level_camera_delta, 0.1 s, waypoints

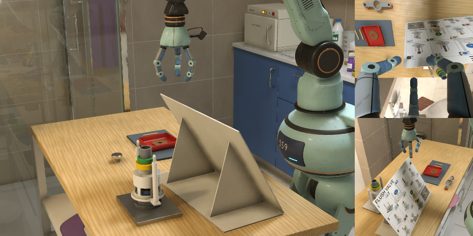R -12 370 1584, 0 100 -1, -11 -1 -99, 61, tips 0 -39 147, 33 19 147, -33 19 147. Base. Camera 695, -1 30 95, 100 2 0

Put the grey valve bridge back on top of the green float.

R522514561501500499501t500499500i501500500m499501500 B500499500
